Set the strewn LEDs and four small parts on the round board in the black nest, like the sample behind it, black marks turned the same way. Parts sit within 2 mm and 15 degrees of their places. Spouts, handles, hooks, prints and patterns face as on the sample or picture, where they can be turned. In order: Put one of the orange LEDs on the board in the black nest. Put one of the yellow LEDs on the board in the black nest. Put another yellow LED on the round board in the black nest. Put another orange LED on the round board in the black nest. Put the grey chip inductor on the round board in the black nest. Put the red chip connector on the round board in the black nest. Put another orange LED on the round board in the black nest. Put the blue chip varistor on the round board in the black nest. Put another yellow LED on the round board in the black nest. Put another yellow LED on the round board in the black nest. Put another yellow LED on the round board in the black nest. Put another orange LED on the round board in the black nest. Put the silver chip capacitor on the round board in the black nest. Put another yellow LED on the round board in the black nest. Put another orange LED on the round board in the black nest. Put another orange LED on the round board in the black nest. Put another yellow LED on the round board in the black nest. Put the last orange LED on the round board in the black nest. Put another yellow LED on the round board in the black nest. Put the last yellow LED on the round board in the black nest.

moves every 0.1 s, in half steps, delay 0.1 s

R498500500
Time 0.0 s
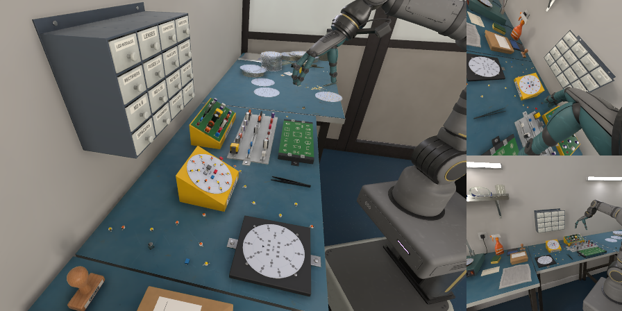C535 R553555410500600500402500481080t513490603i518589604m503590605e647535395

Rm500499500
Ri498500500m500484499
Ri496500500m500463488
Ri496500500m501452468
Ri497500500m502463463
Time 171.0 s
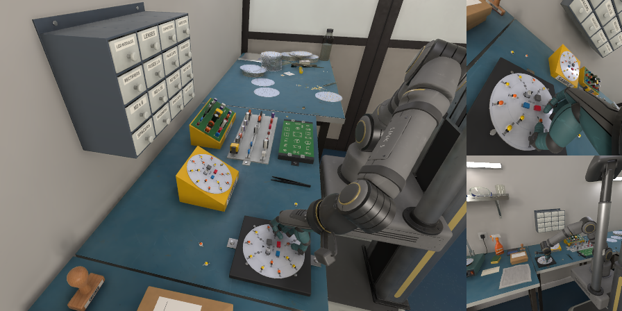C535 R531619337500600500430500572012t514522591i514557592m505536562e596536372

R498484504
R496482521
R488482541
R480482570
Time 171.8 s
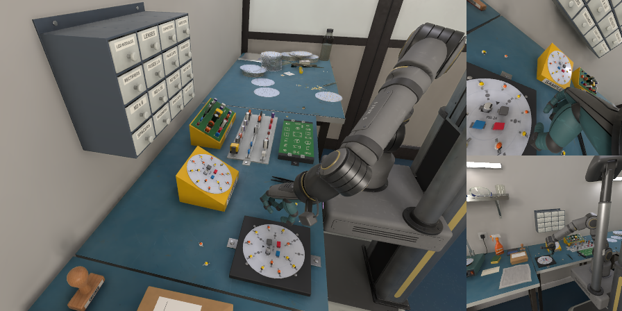C535 R525613356500600499430501571012t514522591i514557592m505536562e596529387

R462474639
R465476639501502502500
R467482642503504500500
R468484644503506500500
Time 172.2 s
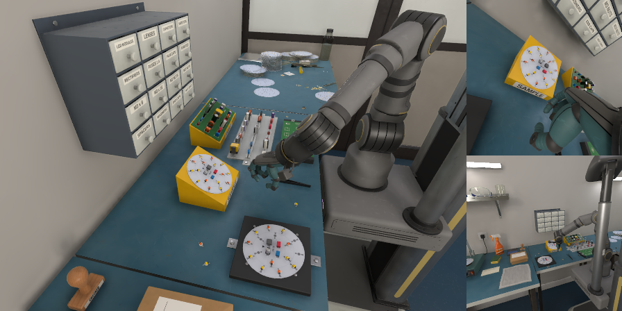C535 R519609379500600499430500572012t514522591i514557592m505536562e597525402

R468486644502508499500
R470488643500508500500e510500563
R470488643500508500500e509502556
R472490642500506500500
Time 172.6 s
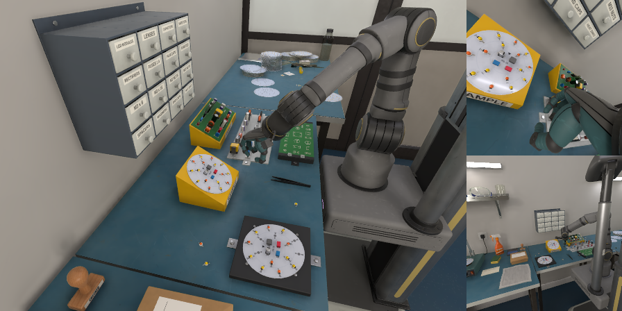C535 R514607403500600499433501575012t514522591i514557592m505536562e598525413

R470488643500506500500
R471488644501506502500
R474488645
R481494644501498502500
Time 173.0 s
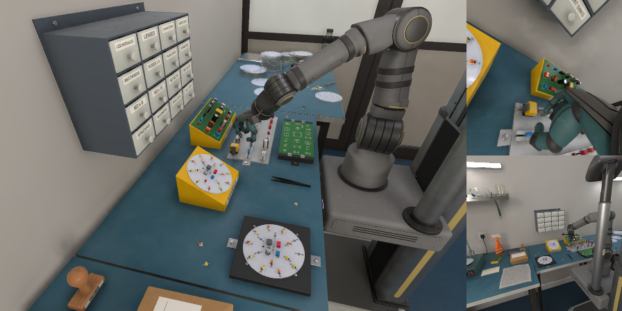C535 R509605427500600499436501577012t514522591i514557592m505536562e599525416

R488498644500490500500e487500490
R494498638500486500500e489502508
R496498628501482502500
R499500626501480502500
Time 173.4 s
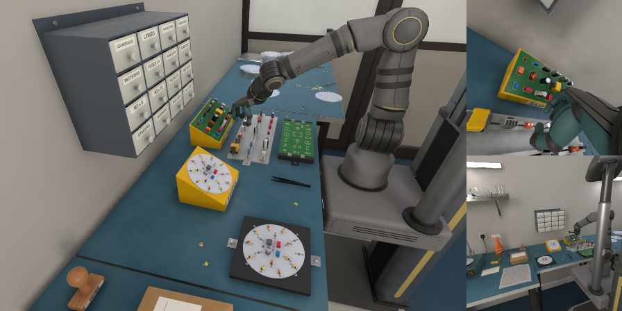C535 R508605450500600499431501572012t514522591i514557592m505536562e598526417

R501504634503480500500
R502506642502478499500
R500508646502476499500
R487512642500472500500
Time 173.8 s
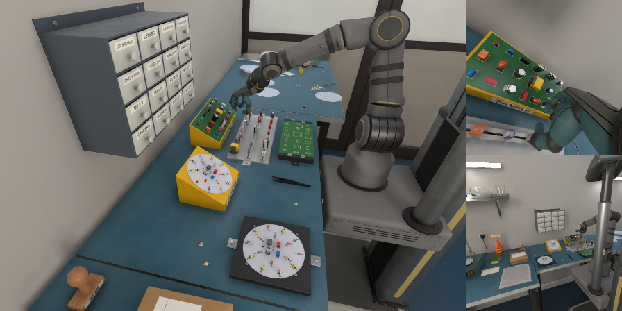C535 R508605473501600499422501563012t514522591i514557592m505536562e600532437

R467518635501466502500
R442528626501458502500
R424536615501454502500
R420538600501454502500
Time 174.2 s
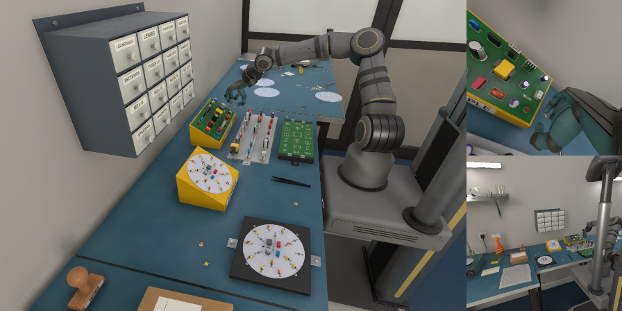C535 R500609495500600499410501544012t514522591i514557592m505536562e597550459

R427534580501460502500
R445526559501470502500
R462516539501480502500
R477508522501488502500
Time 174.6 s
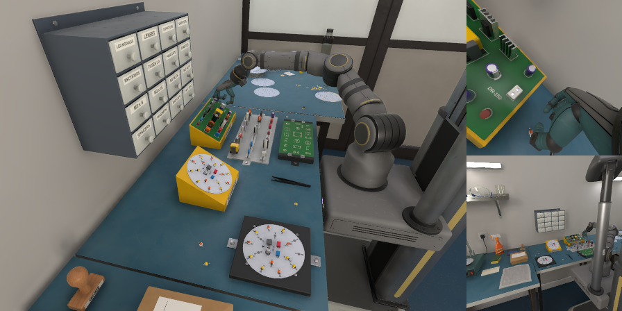C535 R490614507500600499403501525012t514522591i514557592m505536562e585567466

R487502512
hold
hold
hold
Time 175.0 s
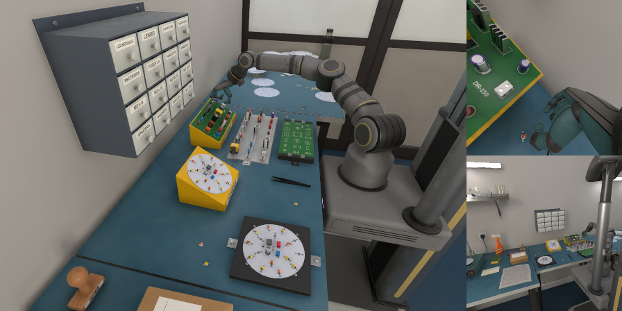C535 R488615508500600500403500523012t514522591i514557592m505536562e582569466

hold
R500500500
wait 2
R503500498500504500500
R506502495500512500500
R511504494502522499500
R517508492502530499500
R521510492500540500500
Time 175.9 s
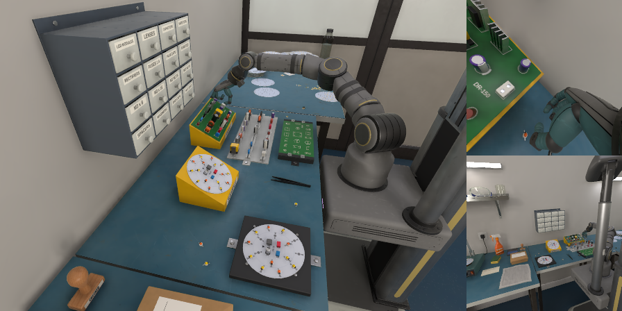C535 R489615508500600500405500530012t514522591i514557592m505536562e585566465

R527512492500544500500
R522514493500542500500
R519514496500534500500
R510514500500524500500
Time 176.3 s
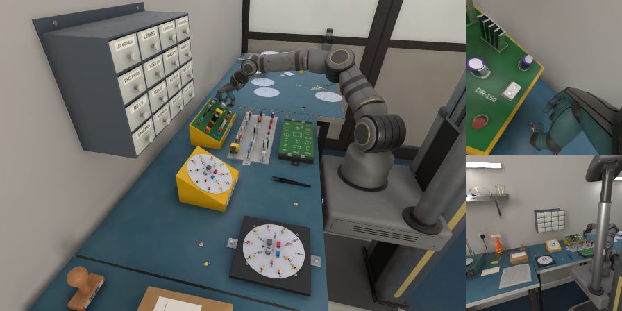C535 R493617506500600500415500552012t514522591i514557592m505536562e588558462

R504514505
R499512506499506498500
R498508507
hold
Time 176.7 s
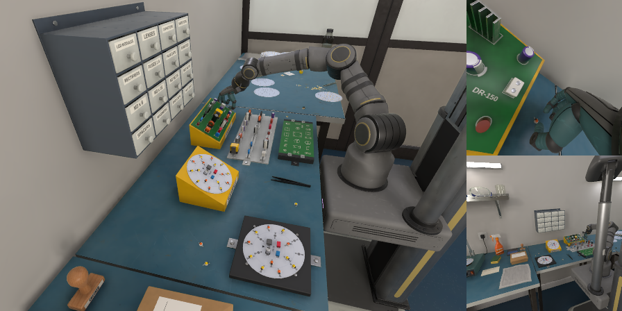C535 R494620507500600500419500559012t514522591i514557592m505536562e587557462

hold
hold
R497508500500502500500t500503500i500496499
R496514498t500505500i501494500
R496518498
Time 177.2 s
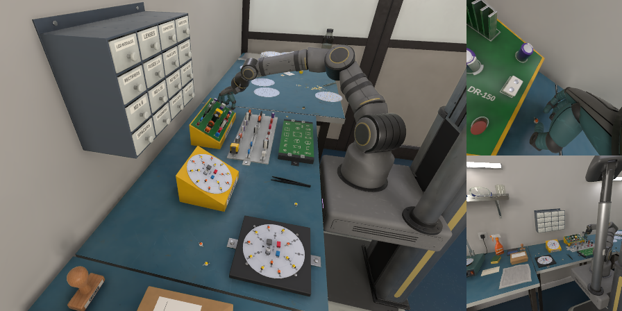C535 R494621507501600500419501559010t514523591i514556592m505536562e586558462

R497516500i500495500
Ri500494500
Rt500501500i500494500
Rt500502500i501494500
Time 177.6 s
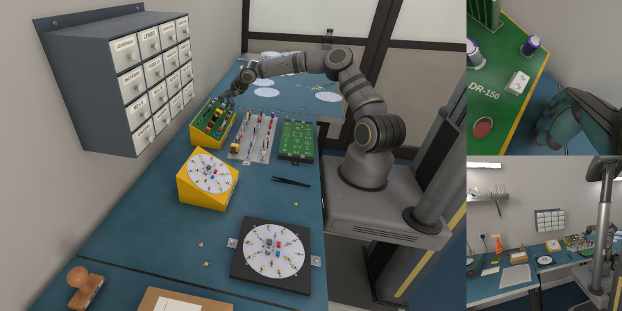C535 R493623507501600500420501560003t514527591i515550592m505536562e585559462

Rt500502500i501494499
Rt500504500i501495499
Rt500504500
Rt500501499i500498499
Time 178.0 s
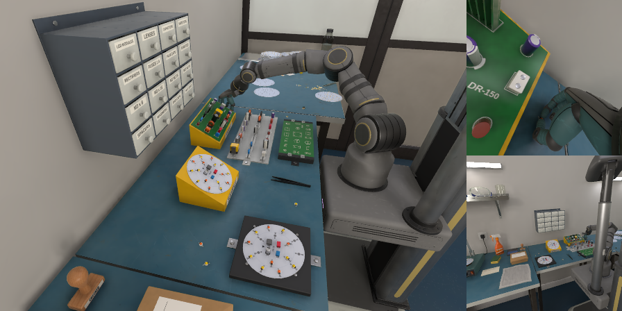C535 R494623507501600500420501560000t514529591i516545592m505536562e585559462

Rt501501498m500500498
hold
R500500500m500500497
R499492498i500499499
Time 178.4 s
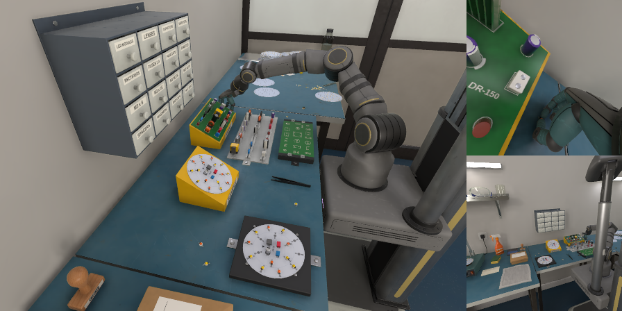C535 R494623507501600500420501560000t515528590i516545592m505536560e585559462

R500482497t500501500
R508474487501494502500t500502500i500498500
R520468473501486502500
R534462452500476500500
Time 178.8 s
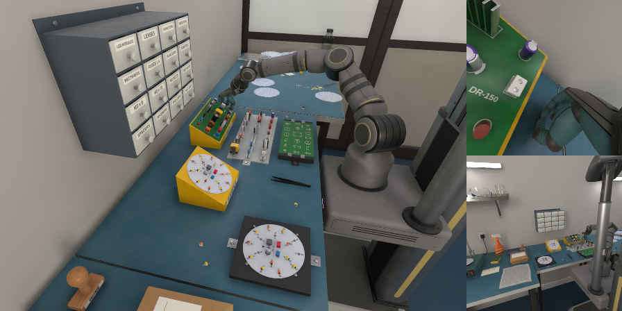C535 R494620506500600500419500559000t515528590i516544592m505536559e588556462

R545452436500466500500i500498499
R554444422500458500500
R559438413500452500500
R558442404500450500500
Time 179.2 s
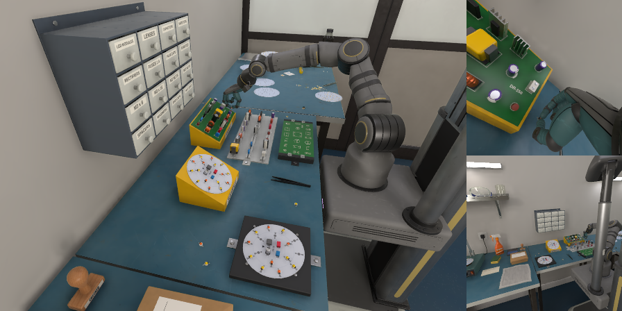C535 R502613496500600501409500542000t515528591i516544592m505536559e601550459

R547450397499450498500
R531468389499450498500
R515484384497448500500
R504498379497448500500
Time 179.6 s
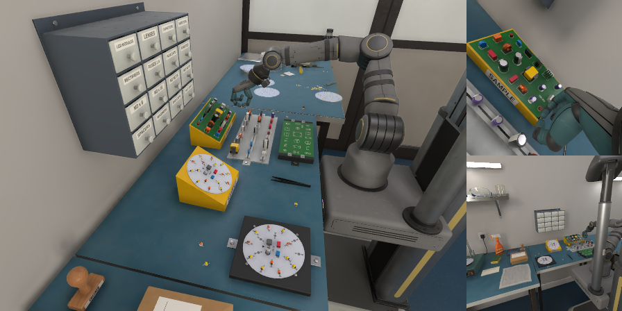C535 R509605478500600501401500515000t515528591i516544592m505536559e611548458

R499502378497448500500
R497504377499448498500
R497504377499450498500
R497504377500450500500
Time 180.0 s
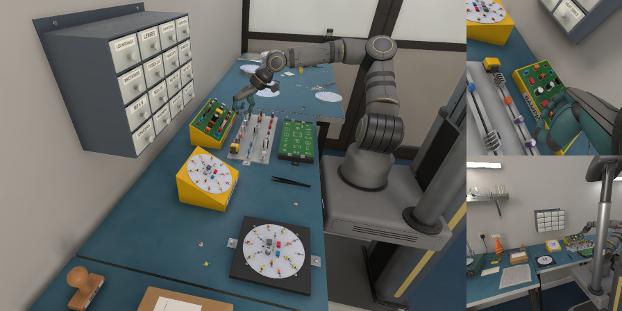C535 R509605458500600501401500485000t515528591i516544592m505536559e612551459

R497504377498450501500e479522518
R499504378498448501500
R499504378497448500500
R503506375499450498500
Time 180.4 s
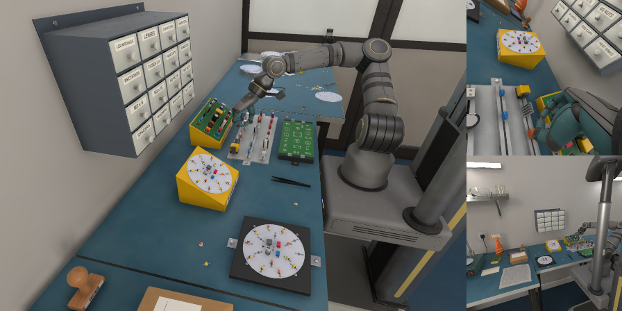C535 R509606437500600501410500457000t515528591i516544592m505536559e608554462

R511510372499450498500
R519512366500450500500
R522514363500450500500e446512505
R524514362500450500500
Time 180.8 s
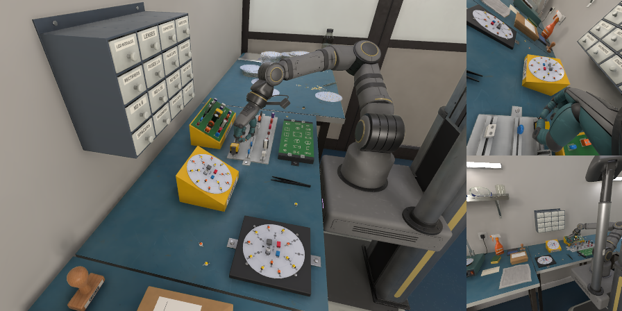C535 R511608416500600501426500432000t515528591i516544592m505536559e600555463

R524516362499450498500
R526516362497450500500
R526516362497450500500
R526516362498450501500
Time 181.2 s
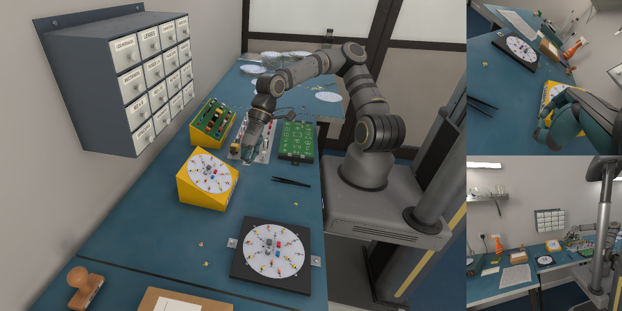C535 R515610392500600501449501414000t515528591i516544592m505536559e587556461

R526516362500450500500e401510462
R528514361500450500500e398512451
R531514362500452500500e399516443
R539512366498456501500e408510434
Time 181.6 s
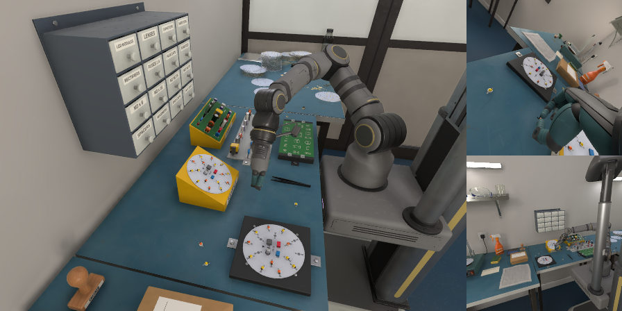C535 R519613369500600501476501403000t515528591i516544592m505536559e570557453

R548512368498458501500e417506427
R557510369497462500500
R559510373499464498500
R551508389499470498500
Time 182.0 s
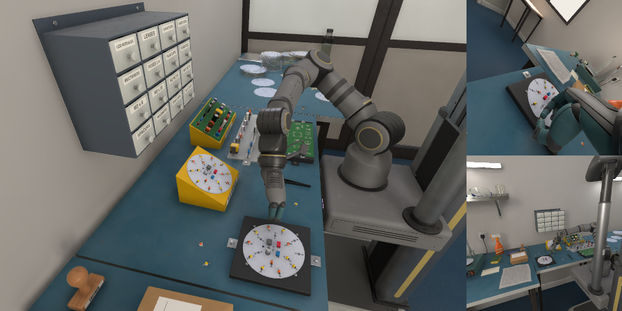C535 R527615346500600500500500400000t515528591i516544592m505536559e557558440

R543506410498476501500
R530504440498482501500
R520502460498488501500
R512500479
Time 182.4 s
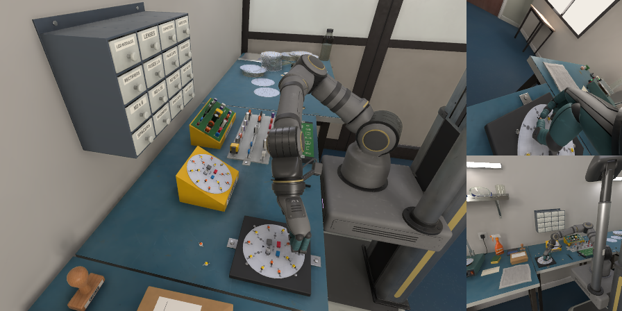C535 R534616331500600500514500401000t515528591i516544592m505536559e551558430

R504500489
hold
R500500500
hold
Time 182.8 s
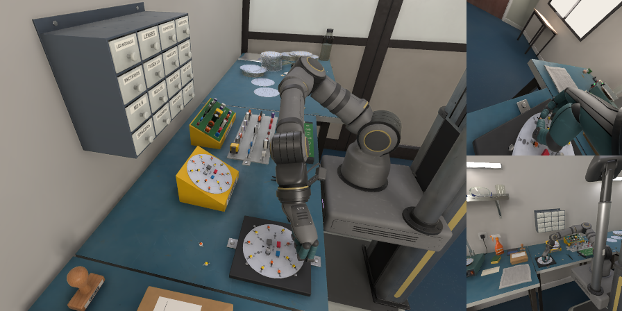C535 R535617329500600500516500401000t515528591i516544592m505536559e551558429

hold
R500500503500512500500
R498500501500524500500
R498500501500536500500
R498502501500536500500
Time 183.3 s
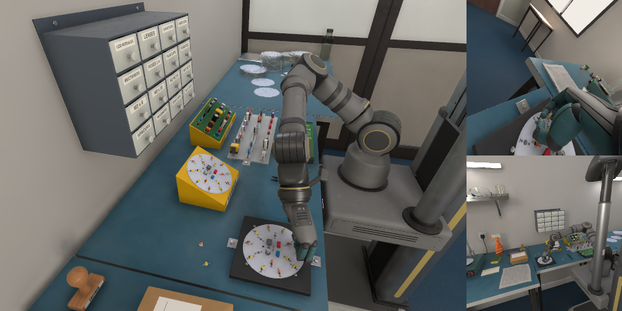C535 R535617329500600500505500400000t515528591i516544592m505536559e553554429

R500506503500526500500
R500510503500514500500
R498510501
R498510501
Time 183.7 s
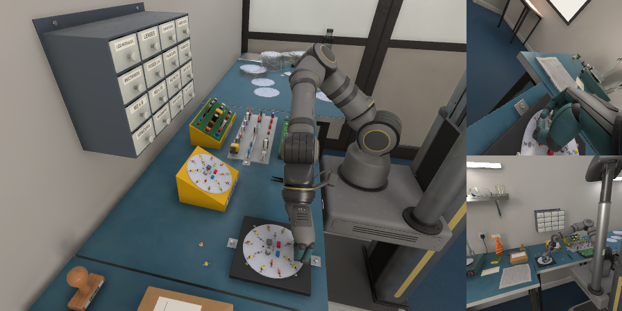C535 R535618329500600500493500400000t515528591i516544592m505536559e556550428

hold
hold
hold
hold
Rt500501500i500499499
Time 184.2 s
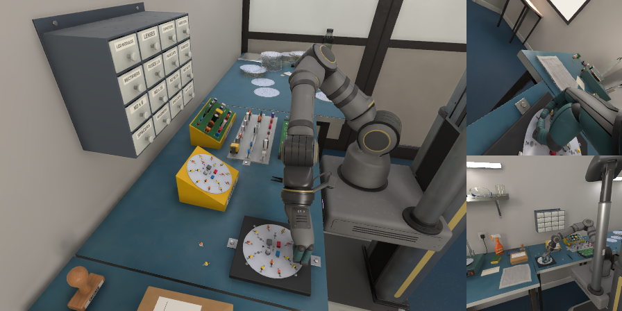C535 R535619329500600500493500400000t515528591i516544592m505536559e556550427

Rt500499500i500499500
Ri500501500
Rt500498500i500502500
Rt500496500i499508500m500500501
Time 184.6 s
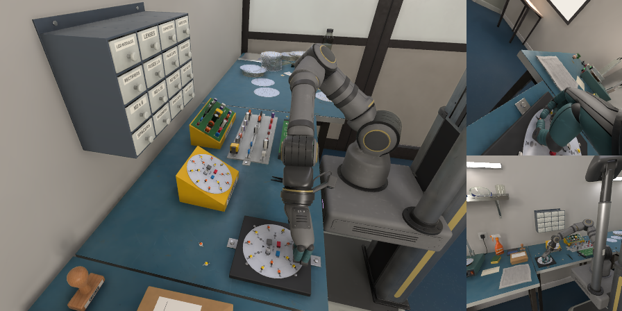C535 R535619329500600500493500400000t515527591i516545592m505536559e556550427

Rt499491500i498512500m500500502
Rt500494500
Rt500498500m500500502
hold
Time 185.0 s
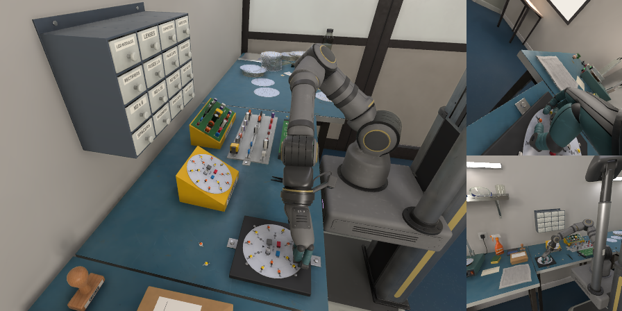C535 R535619329500600500493500400012t514521591i514556592m505536561e556550427

Rm500501502
R501496502
R501488502
R501482504500498500500
R500478510500492500500
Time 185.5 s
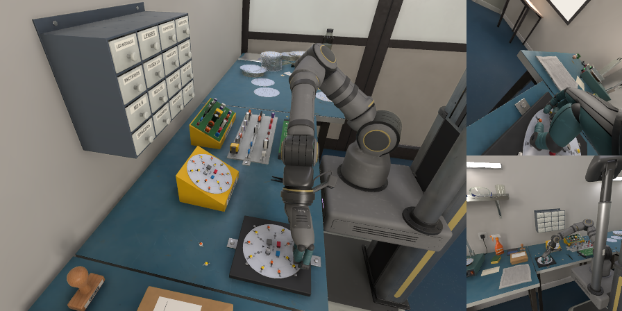C535 R535618329500600500493500400012t514522591i514557592m505537562e556550428

R502480519500484500500
R504484532500474500500
R506490541499466498500
R507492550499460498500
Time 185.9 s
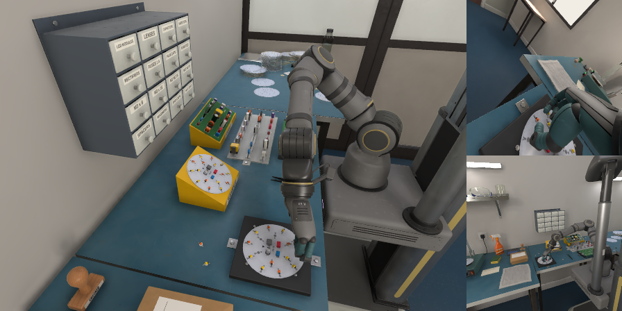C535 R536615333500600500503501400012t514522591i514557592m505537562e555554433

R507494552499456498500e486562548
R508496554500456500500e490556540
R509498556500454500500e494546532
R509498556500454500500e501528524
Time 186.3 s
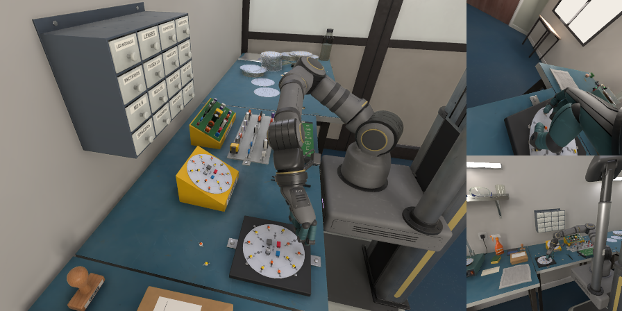C535 R537615341500600500528500404012t514522591i514557592m505537562e553564440

R508500557500454500500e504516519
R507502555500454500500e508502514
R509504556502454499500e508498511
R508504554502454499500e510490507
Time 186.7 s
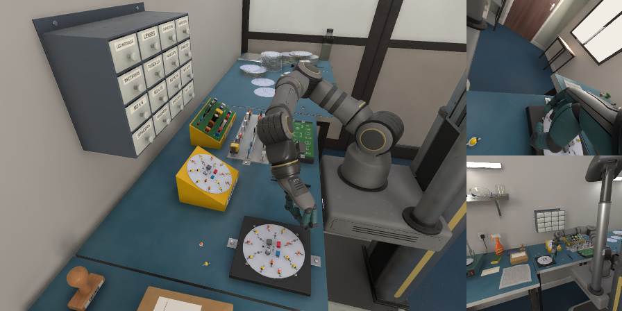C535 R538615350500600499552500415012t514522591i514557592m505537562e555565443

R509504556502454499500e508496507
R508506554500454500500e504504509
R509508556500454500500e503508510
R508510554500454500500e505498506
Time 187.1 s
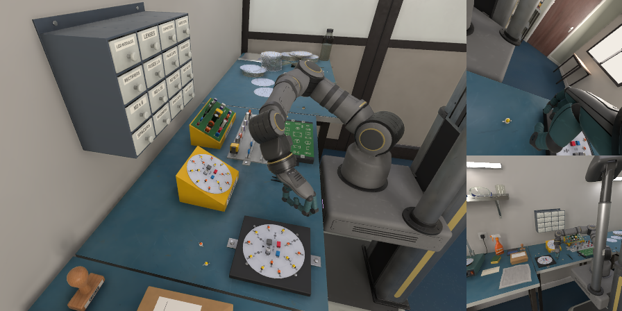C535 R540616359500600499573500432012t514522591i514557592m505537562e556566445

R507510550500458500500e507492502
R508510541502464499500
R508512527502474499500
R507514512502484499500
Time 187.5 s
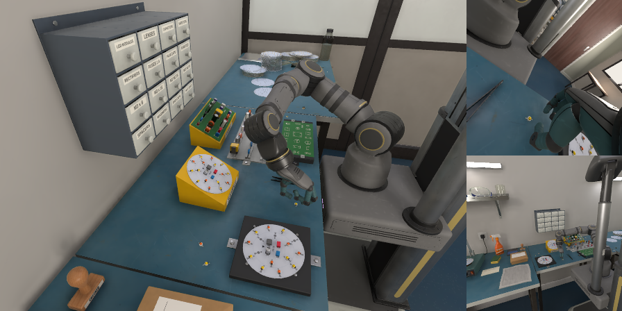C535 R541618367500600499587500451012t514522591i514557592m505537562e556565445

R506514501
R506510498
hold
R502502499
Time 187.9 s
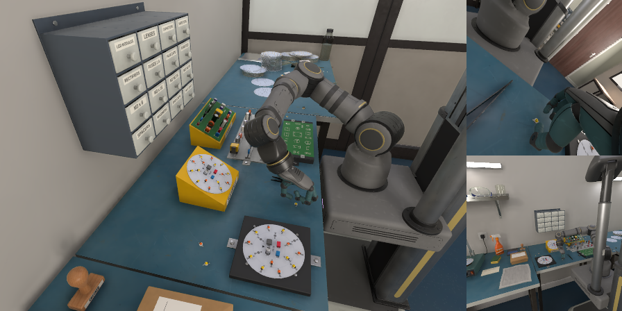C535 R542620368501600500589499455012t514522591i514557592m505537562e556566445

hold
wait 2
R501506502t500503500i500496500
R502512503t500505500i501494500
R502516503
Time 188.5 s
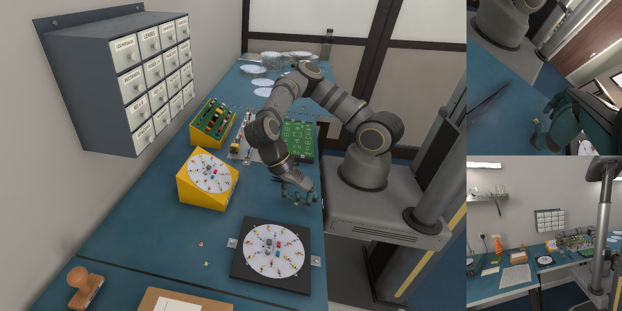C535 R543621368501600500589500455010t514523591i514555592m505537562e556566445

R501516502i501494499
Ri500494499
Rt500501500i500494500
Rt500502500i500495500
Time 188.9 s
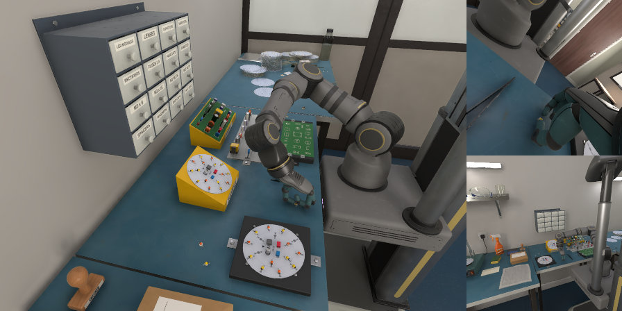C535 R543623368501600500589500455003t514527591i515548592m505537562e555567445

Rt500503500i501495500
Rt500504499
Rt500500499i500499499
Rt500502498i500498498m500500499
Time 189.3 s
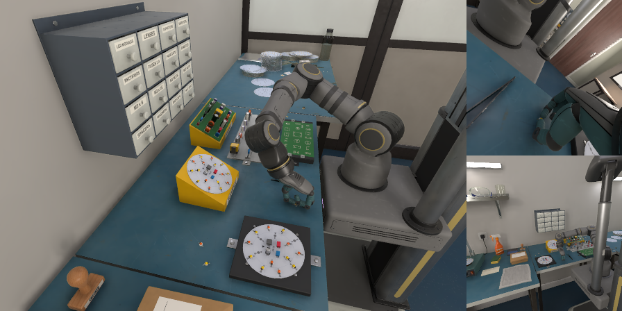C535 R543623368501600500589500455000t514529591i516545593m505537562e555567445

Rm500500497
Rt501503499i501497499
Rm500500497
R500490503
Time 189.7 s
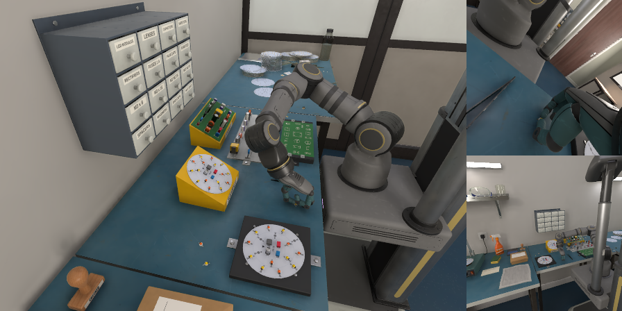C535 R543623368501600500589500455000t514528590i516544592m505537560e555567445

R500480503t500502499i500498499
R500468503498504501500
R500460500500510500500
R500450500500520500500
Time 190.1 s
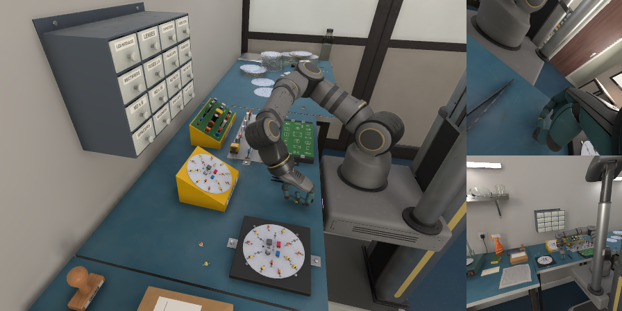C535 R543620368500600500589500454000t515528591i516544592m505537559e557565445

R500442500500530500500
R500434500500538500500
R501434502500542500500
R500448500500538500500
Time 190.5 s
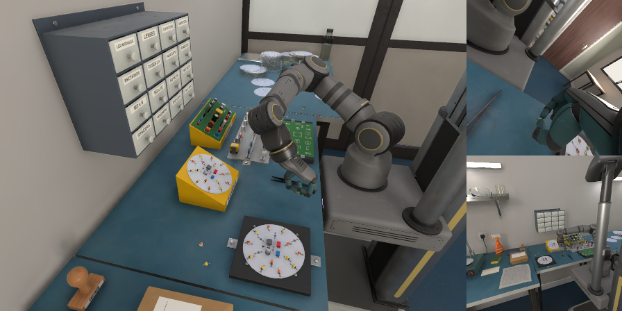C535 R543610368500600500580500440000t514528591i516544592m505537558e562560448

R498468501500528500500
R498486501500516500500
hold
hold
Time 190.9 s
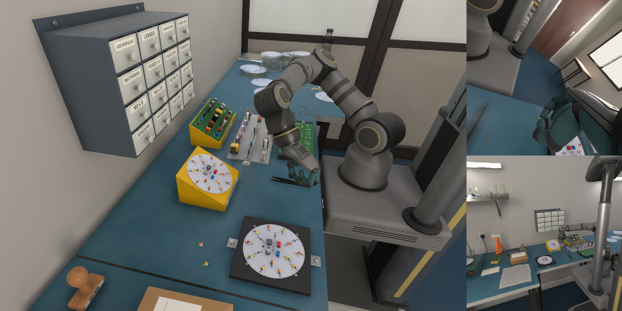C535 R543605368500600500569500428000t514528591i516544592m505537558e566557450

hold
R498498501500502500500m500500501
R492486503500510500500
R480464507500524500500
R467436512500540500500
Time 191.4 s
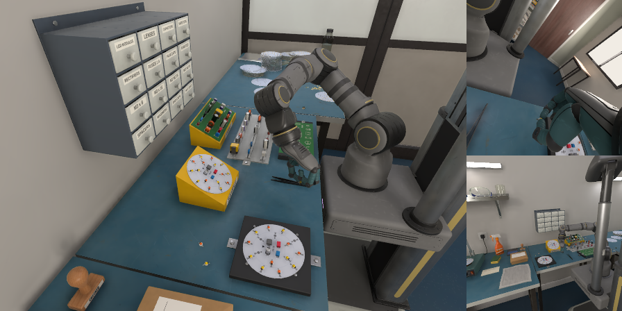C535 R542604368500600500567500426000t514528591i516544592m505537559e567556450

R456412515500556500500
R455394517500570500500e569440495
R457384513500578500500e582426483
R464382505500580500500e592416466
